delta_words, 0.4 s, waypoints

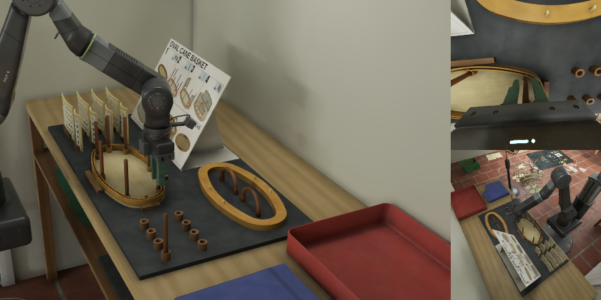R -146 756 1377, 0 100 0, 46 0 -89, 28. Base. Camera 824, 2 44 90, 100 -4 0

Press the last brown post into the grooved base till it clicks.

R right 1 up 87 near 9 tipaway 0 B500500500
